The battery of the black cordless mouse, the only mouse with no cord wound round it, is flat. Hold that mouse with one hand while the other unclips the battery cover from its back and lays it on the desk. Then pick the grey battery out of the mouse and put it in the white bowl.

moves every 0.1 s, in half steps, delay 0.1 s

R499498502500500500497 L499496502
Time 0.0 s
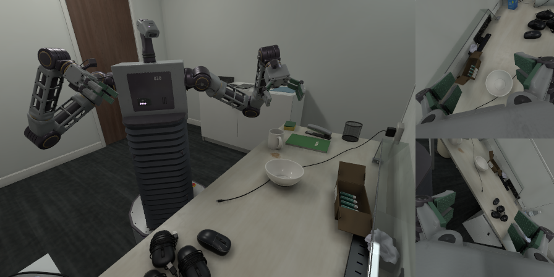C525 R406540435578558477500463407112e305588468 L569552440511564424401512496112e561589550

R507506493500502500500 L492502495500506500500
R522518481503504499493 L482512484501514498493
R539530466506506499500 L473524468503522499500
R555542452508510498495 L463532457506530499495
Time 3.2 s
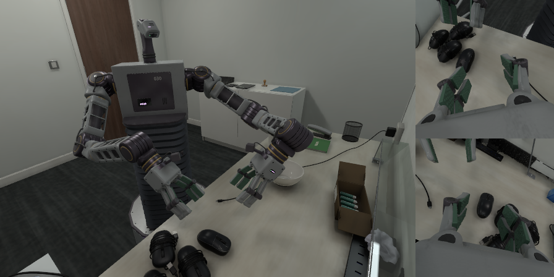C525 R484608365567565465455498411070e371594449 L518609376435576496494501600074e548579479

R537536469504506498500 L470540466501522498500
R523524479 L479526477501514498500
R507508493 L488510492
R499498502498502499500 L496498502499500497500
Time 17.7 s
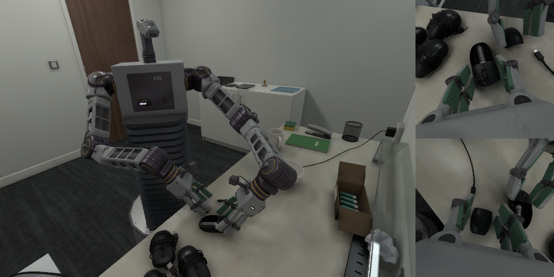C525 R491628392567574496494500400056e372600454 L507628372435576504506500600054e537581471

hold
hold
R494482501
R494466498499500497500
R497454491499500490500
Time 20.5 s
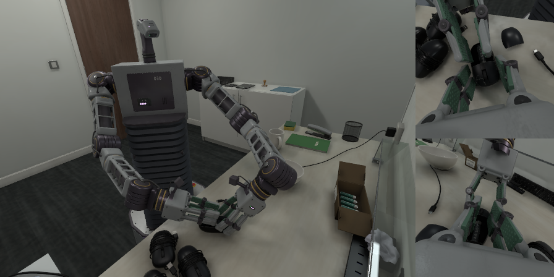C525 R497621371594532495495500400014e382599455 L507628372435576504506500600054e537581471

hold
hold
R496504502
R497510501
R499512502
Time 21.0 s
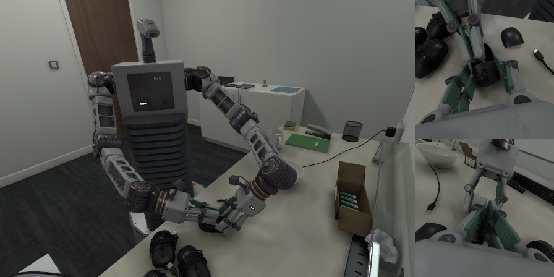C525 R497623370594533495495500400004e384598455 L507628372435576504506500600054e537581471

R499508502
R497504505
R497502508500502500506
R497502508
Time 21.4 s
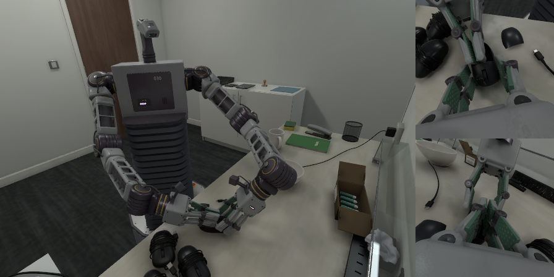C525 R498625370595532495495500400004e384598456 L507628372435576504506500600054e537581471

R499502509500500500509
R497504508
hold
R497502501
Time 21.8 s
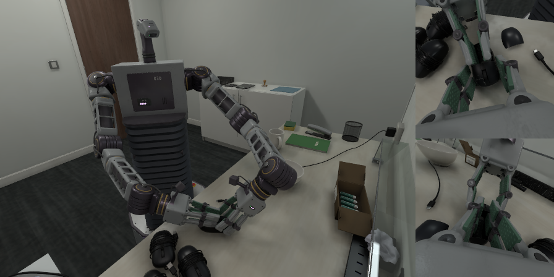C525 R498625372595532494494500400015e383600457 L507628372435576504506500600054e537581471

R497508501500500500497
hold
hold
R497506501
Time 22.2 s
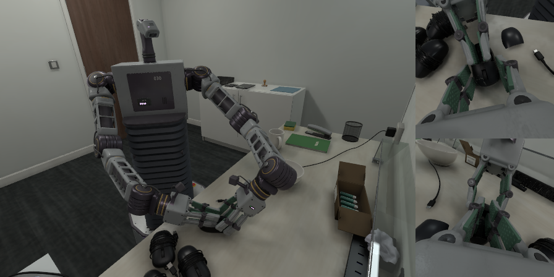C525 R498626372595532494494500400013e384600457 L507628372436576504506500600054e537581471

hold
hold
R497506501501500503495
hold
hold
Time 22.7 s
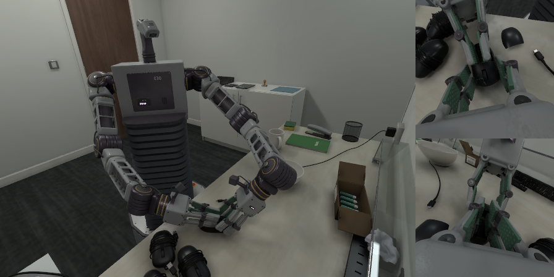C525 R498626372595532495494500400012e384599456 L507628372436576504506500600054e537581471

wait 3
R494502501
R493498503
R493496503
R493494503e506500502
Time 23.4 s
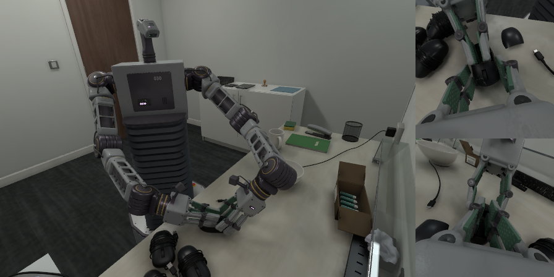C525 R498626372595532495494500400012e383600456 L507628372435576504506500600054e537581471

R492492502
R494490501
R494490501
R494490501
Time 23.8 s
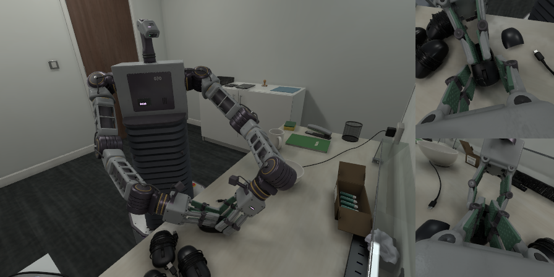C525 R497625372594532495494500400012e383601457 L507628372435576504506500600054e537582471

hold
hold
hold
R497496501500500500510
R497498501500500500505
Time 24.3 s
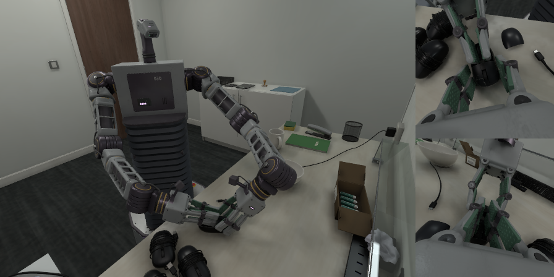C525 R497624372595532495494500400011e383601457 L507628372435576504506500600054e537582471

R500504500
R502510501
hold
hold
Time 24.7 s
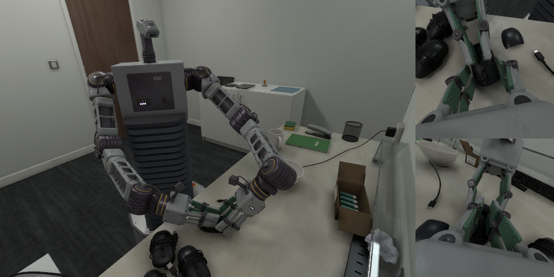C525 R497625372595532495494500400016e384600457 L507628372435576504506500600054e537582471

R498504503500500500492 L498504503
hold
hold
hold
